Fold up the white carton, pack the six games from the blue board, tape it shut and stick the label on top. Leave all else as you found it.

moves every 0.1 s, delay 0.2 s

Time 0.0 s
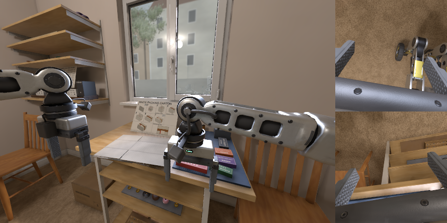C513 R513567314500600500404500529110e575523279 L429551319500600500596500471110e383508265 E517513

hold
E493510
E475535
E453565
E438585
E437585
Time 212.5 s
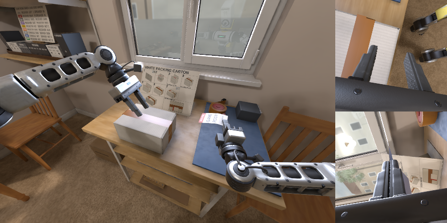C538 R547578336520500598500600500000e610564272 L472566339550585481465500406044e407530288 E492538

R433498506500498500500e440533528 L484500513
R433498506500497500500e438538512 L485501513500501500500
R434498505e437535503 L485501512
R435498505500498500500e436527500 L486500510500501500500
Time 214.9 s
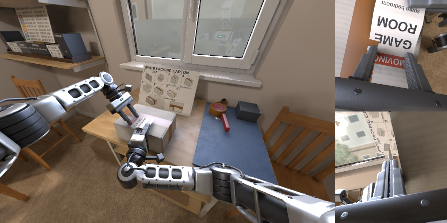C538 R476590341513500599500600500000e541590281 L458592351550584480462500408044e416541291 E492538

hold
R501498500500500500514
R501496499
R504495496
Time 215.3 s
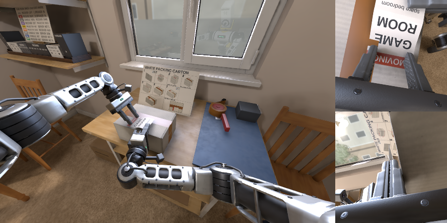C538 R476589341513500599500600500001e541590281 L458592351550584479462500408044e417541291 E492538

R508501492
R512501487
R515499484500500500516 L499503500
R518495482 L500497500e496494499
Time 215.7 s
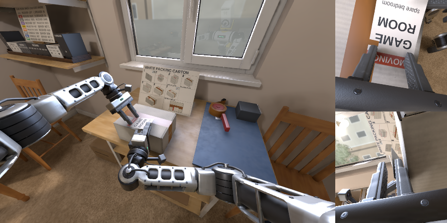C538 R479588337513500599500600500014e544591281 L458592351550584479462500408044e417541292 E492538

R522495480499501499516e518511487 L502491499
R522482480e517513480 L512489495
R525478479499501500516e516515475 L520496491
R525473480e514513475 L517507494
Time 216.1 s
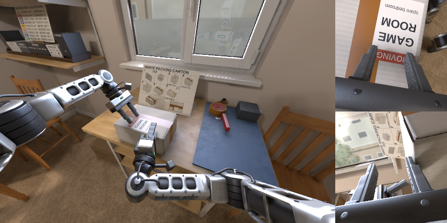C538 R489582328513500599500600500059e552595275 L461589349549585480462500408044e415539291 E492538

R523474482501500500516e511509480 L507514497
R519478485e508507483 L501511499
R514483488e504506484 L500503500
R508491494500501500500e501504490 L501497500
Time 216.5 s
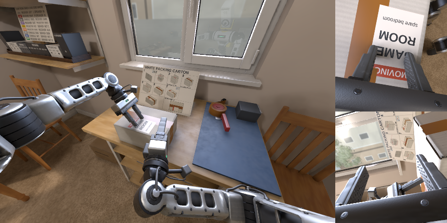C538 R498571320512500599500600500077e557600266 L464592348549585480462500408044e415541291 E492538

L504490499
L513490495
L520497491
L516508493
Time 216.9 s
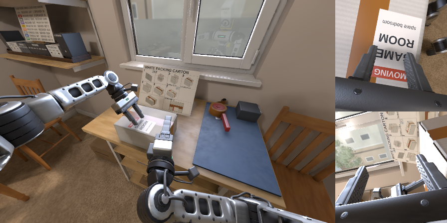C538 R499570319513500599500600500077e557601264 L468589346549585480462500408044e414540291 E492538

L507513498
L502510499
L500503500
L501497499
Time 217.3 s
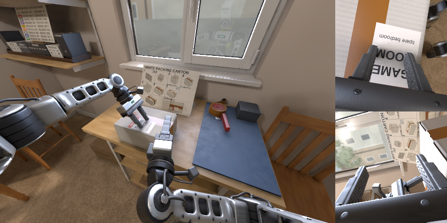C538 R499570319513500599500600500077e557601264 L471592345549585480462500408044e415542291 E492538

L503490498
L512490495
L520497492
L517507494
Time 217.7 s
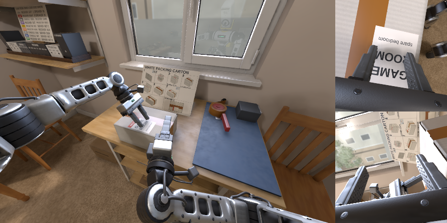C538 R499570319513500599500600500077e557601264 L475589343549585480462500408044e414541291 E492538

L507513497
L501511499
L500503500
L500495500
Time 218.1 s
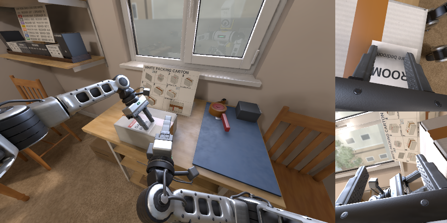C538 R499570319513500599500600500077e557601264 L478592342549585480462500408044e415543291 E492538

L498485500500500500517e497488501
L491473499
L481467497500500500517
L467464495
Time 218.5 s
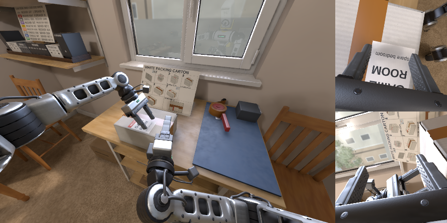C538 R499570319513500599500600500077e557601264 L476585342549585480462500408061e413538290 E492538

L457461493500500500516
L451462492
Re499500500 L452465492500500500517e476482484
L459471493
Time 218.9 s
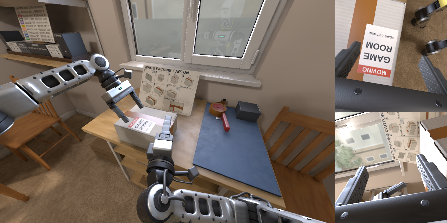C538 R499570319513500599500600500077e557601264 L459569339549585480462500407093e402532285 E492538

L469478494
L483488497
hold
hold
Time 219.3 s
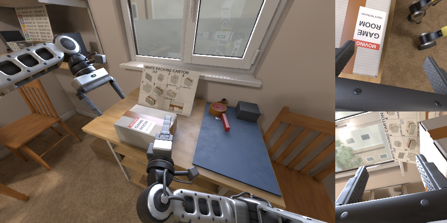C538 R499570319513500599500600500077e557601264 L445559337549585480462500407110e396527280 E492538

hold
hold
hold
L500500500
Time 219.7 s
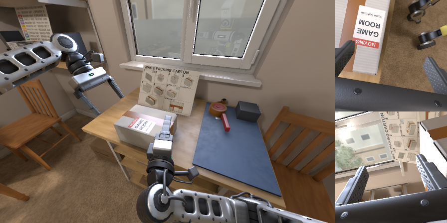C538 R499570319513500599500600500077e557601264 L445559337549585480462500408110e396527280 E492538

hold
hold
hold
hold
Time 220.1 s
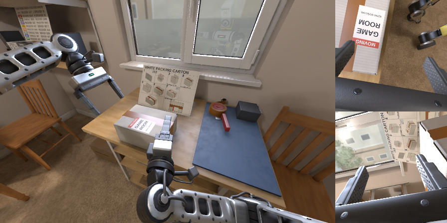C538 R499570319513500599500600500077e557601264 L445559337549585480462500408110e397527280 E492538

hold
hold
hold
hold
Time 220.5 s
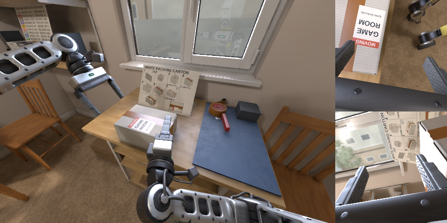C538 R499570319513500599500600500077e557601264 L445559337549585480462500408110e397527280 E492538

done
